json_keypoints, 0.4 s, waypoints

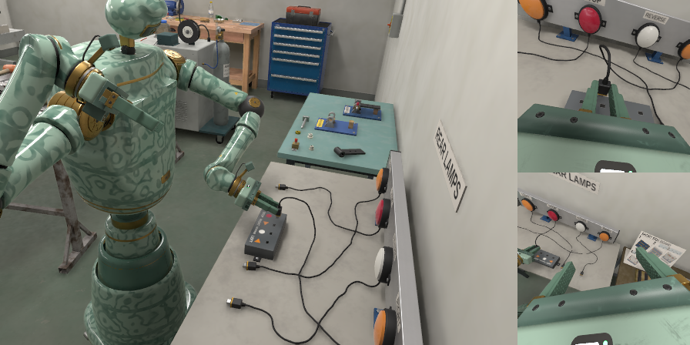R 336 -376 515, 86 12 -49, 36 -83 43, 110. L 507 34 100, 93 1 -36, 0 -100 -1, 20. Base. Camera 670 -962 792, -19 85 -49, 97 25 6
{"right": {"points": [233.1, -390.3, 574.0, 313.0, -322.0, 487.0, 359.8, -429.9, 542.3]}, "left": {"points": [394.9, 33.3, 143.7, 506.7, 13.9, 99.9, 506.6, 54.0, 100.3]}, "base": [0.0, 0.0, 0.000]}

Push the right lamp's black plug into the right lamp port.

{"right": {"points": [233.0, -390.2, 574.1, 312.9, -321.8, 487.1, 359.7, -429.7, 542.4]}, "left": {"points": [394.9, 33.3, 143.7, 506.7, 23.9, 100.0, 506.7, 43.9, 100.2]}, "base": [-0.1, 0.2, 0.000]}
